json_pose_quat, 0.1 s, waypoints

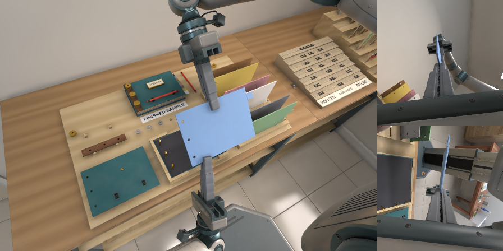R 451 74 275, -71 0 -71, -71 0 71, 2. L 356 138 180, 68 -27 68, -71 1 71, 2. Base. Camera 201 310 695, 45 -30 -84, -47 -88 6
{"right": {"position": [0.451, 0.074, 0.275], "rotation": [0.270, 0.652, -0.654, -0.271], "gripper": 0.002}, "left": {"position": [0.356, 0.138, 0.180], "rotation": [0.685, 0.356, 0.182, 0.609], "gripper": 0.002}, "base": [0.000, 0.000, 0.000]}

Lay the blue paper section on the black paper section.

{"right": {"position": [0.450, 0.074, 0.275], "rotation": [0.271, 0.652, -0.654, -0.271], "gripper": 0.018}, "left": {"position": [0.356, 0.139, 0.180], "rotation": [0.686, 0.354, 0.182, 0.609], "gripper": 0.000}, "base": [0.000, 0.001, 0.000]}
